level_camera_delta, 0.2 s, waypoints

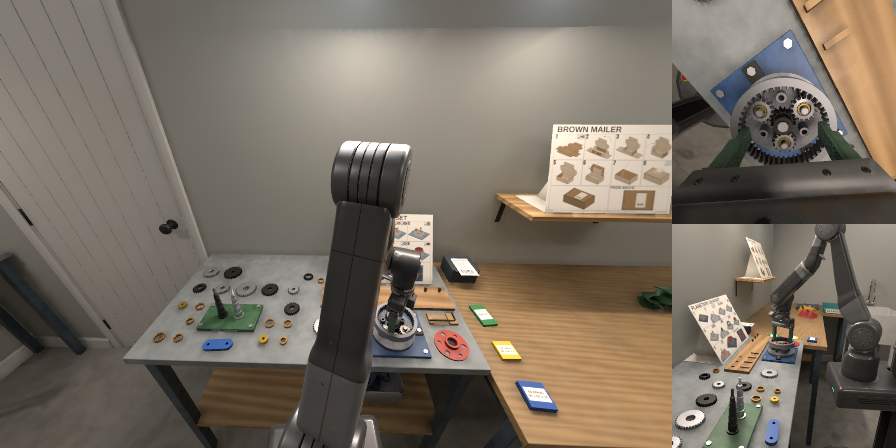R 194 618 489, 0 100 0, 50 0 87, 90. Base. Camera 1552, 0 49 87, 100 0 0

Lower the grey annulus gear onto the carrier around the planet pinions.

R499501500500500500512 B500500500
